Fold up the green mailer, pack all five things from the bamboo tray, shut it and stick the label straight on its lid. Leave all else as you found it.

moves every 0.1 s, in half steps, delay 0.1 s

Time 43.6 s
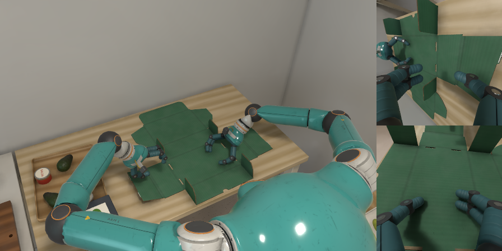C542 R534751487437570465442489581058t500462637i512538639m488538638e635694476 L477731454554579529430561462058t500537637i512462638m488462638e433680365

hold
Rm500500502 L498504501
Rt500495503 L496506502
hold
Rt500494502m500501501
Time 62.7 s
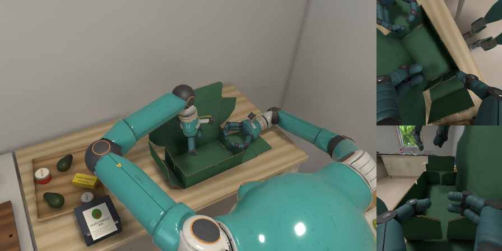C542 R545733492414516451450492586027t500477628i512522630m488521629e642713464 L510709462521597514488517402061t500539638i512461639m488461639e451659400

Ri500502500 L434496489529544492500e444518422
Rt500498501i500502501m500503501 L432498490529544492500e451518423
L433498492529544492500
Rm500503501 L434502489529544492500
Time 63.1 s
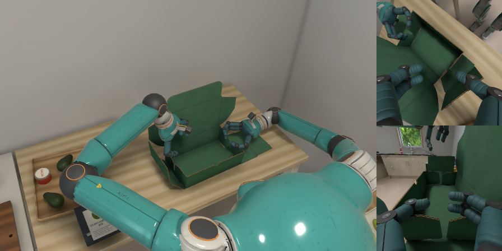C542 R545733492414516451450492586031t500475629i512524630m488522629e642713464 L497707459534590527460539417061t500539638i512461639m488461639e439663384

L434500489529544492500
L434504489529546492500
L434508487529546492500
L433514485529542492500
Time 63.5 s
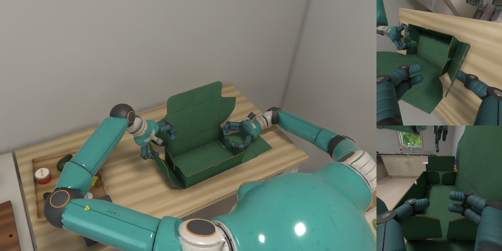C542 R545733492414516451450492586032t500475629i512525630m488523630e642713464 L482707456551580532439560448061t500539638i512461639m488461639e432671367

R503520501 L427530477518528497500
L419548469508512499500e491516454
L422564466
L433576466
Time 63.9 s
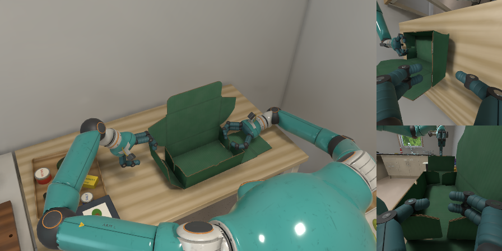C542 R545733492414516451450492586032t500475629i512525631m488523630e642713464 L467714451557576532434565462061t500539638i512461639m488461639e431675360

L461590480
L492596497
L529572518498500501500
L554532535e508516534
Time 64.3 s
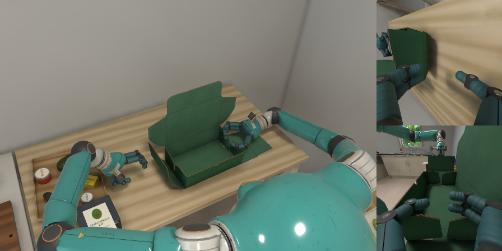C542 R544733492414516451450493586032t500475629i512525631m488523630e642713464 L463733448557576532435565462061t500539638i512461639m488461639e431684355

L566496541500500500500e508502538
L565480539501500497500e506500534
L562474538503500497500e509500535
L565478539e511502541
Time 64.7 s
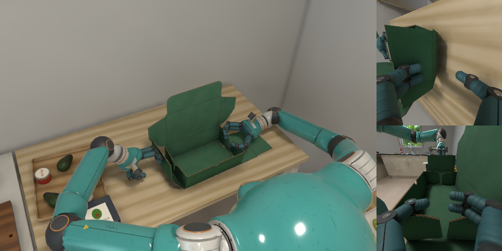C542 R545733492414516451450493586032t500475629i512525631m488523630e642713464 L477731456558575533435567463061t500539638i512461639m488462639e433685363

L567486543501500497500e514502546
L568502541
L559510536
L550518531
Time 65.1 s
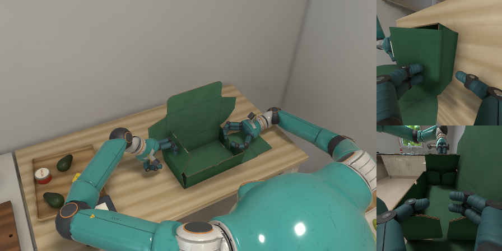C542 R545733492414516451450493586032t500475629i512525631m488523630e642713464 L490729464559574533436567463061t500539638i512462639m488462639e436686373

L540524526499500503500
L531526521496500506500
L523524514492500512500
L518522512489500520500
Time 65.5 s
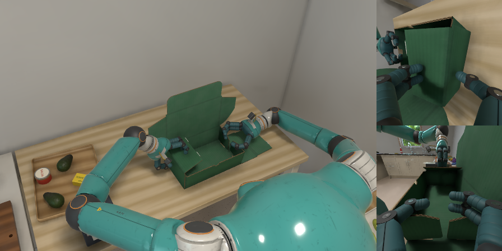C542 R545733492414516451450493586032t500475629i512525631m488523630e642713464 L497734468557576532434565462061t500539638i512462639m488462639e439688378

L514522512484500529500
L513522510482500529500
L508514508487500521500i500501500
Lt500499500
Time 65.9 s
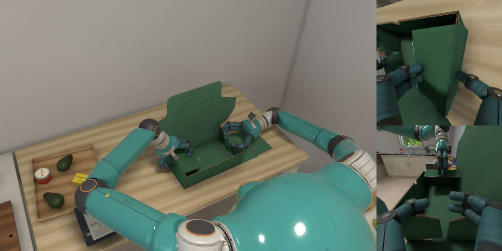C542 R545733492414516451450493586032t500475629i512525631m488523630e642713464 L499738469541588523424547456061t500540638i512462639m488462639e443684388

hold
hold
R502520504t500507499i500493499m500494500 L504512505494500511500t500494499i500504499m500504499
Rt500513496i500488497m500489498 L507518506487500521500
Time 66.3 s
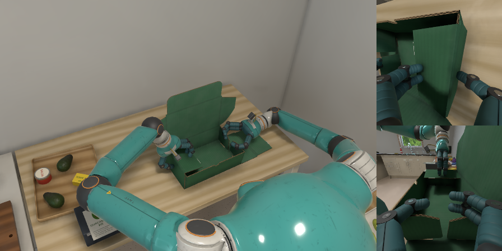C542 R545733492414516451450493586032t500475629i512525630m488523630e642713464 L499738469539590522422544455061t500540637i512462639m488462639e444683390

R501522506t500519492i500483494m500485495 L507518506486500523500
Rt500519490i500484492m500484493 L507520506487500521500
R500520504t500510495i500491496m500490495 L504520505488502518500e525486533
R499520503t500500502i500500501m500497500 L503518503489502516500e523486527
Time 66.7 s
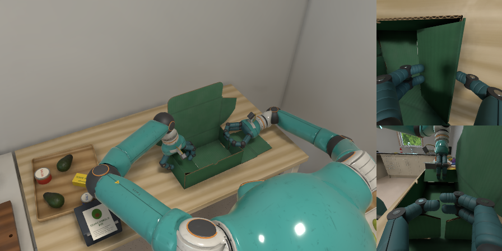C542 R544733493414516451450491586000t500495621i512507624m488510626e641713464 L499741469523596513417526452056t500538636i512465638m488465638e449680397

R501520502t500493505i500505504m500503502 L503516503491500515500
Rt500491505i500507504m500506503 L503516501492500512500t500496500i500502500m500502500
Rt500492504i500507503m500506503 L500516500493500509500t500495499
Rt500493503i500506502m500506503 L500514500495500509500t500495499i500503499m500503499
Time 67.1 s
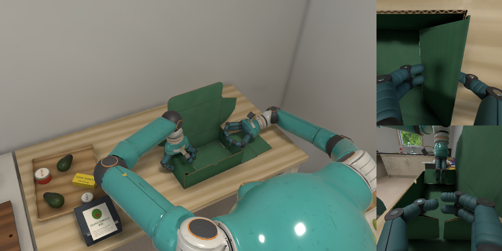C542 R544733493414516451450491586005t500489625i512511628m488510626e640713465 L499744469513599507414514451053t500536636i512466638m488466638e454677402

Rt500494503i500504502m500506503 L498514501495500509500t500495499i500503499m500503499
Rt500495502i500503501 L498514501494500507500t500495498i500503498m500503498
Rt500496502i500502501m500506502 L498512501495500504500t500495498i500503498m500503498
Rm500505502 L497510499497500503500t500495498i500503498m500503498
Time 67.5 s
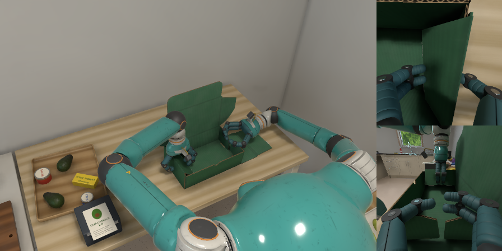C542 R544733493414516451450492586013t500485628i512516630m488513628e641713465 L498746469507600503414507450047t500532635i512469636m488469636e456677404

Rt500497501i500501501 L496510500497500503500i500503498m500503498
Rt500497501 L496508500497502503500t500496498i500504498m500504498
Ri500501500 L496508500497502503500t500496498i500504498m500504498
Rt500497501 L495508498497500503500t500496498i500504498m500504498
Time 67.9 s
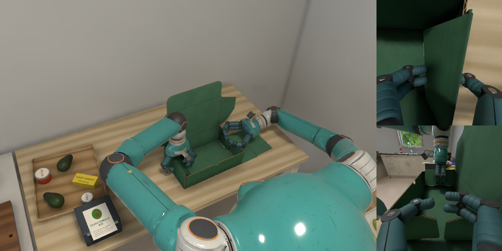C542 R544733493414516451450492586015t500483628i512517630m488514629e641713465 L497747468504600502413504451041t500529632i512471634m488471634e457677405

Ri500501500m500504502 L493506499498498505500t500492495i500509494m500508494
L493506499498500505500m500509494
L493506499t500491496i500511495m500511495
L490504498t500492497
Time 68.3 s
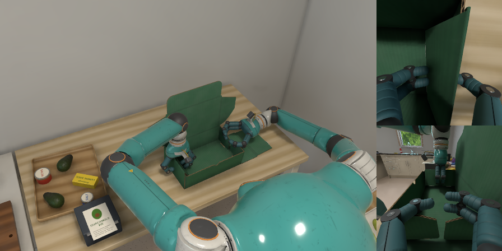C542 R544733493414516451450492586017t500483628i512518630m488515630e641713465 L496749468501600500413501451031t500523629i512476630m488476630e457677405

hold
L493502499t500493497i500509497m500509497
L493502499t500492497i500510497m500509497
L493502499t500492497i500510497m500510497
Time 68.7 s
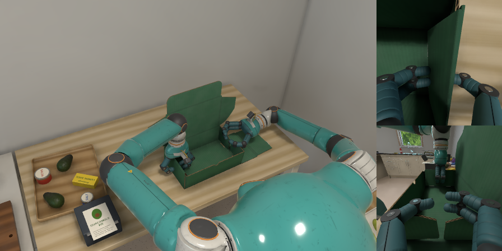C542 R544733493414517451450492586017t500483628i512518630m488515630e641713465 L496749467501600500413501451024t500520628i512478630m488478630e457677405

L493500499t500492497i500511496m500511496
Lt500491497i500511496m500511496
Lt500491496i500512495m500512495
Lt500490496i500512495m500512495
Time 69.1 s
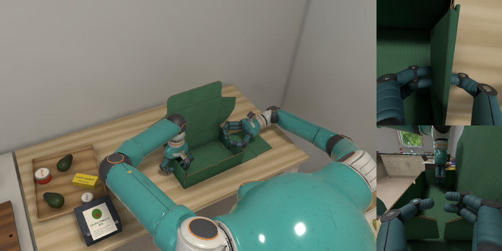C542 R544733493414517451450492586017t500483628i512518630m488515630e641713465 L495749467501600500413501451018t500516628i512481630m488482630e456677404

Lt500490496i500512495m500512495
L499500503t500489495i500512494m500512494
L504500505t500489495i500513494m500513494
L508500508t500488494m500513493
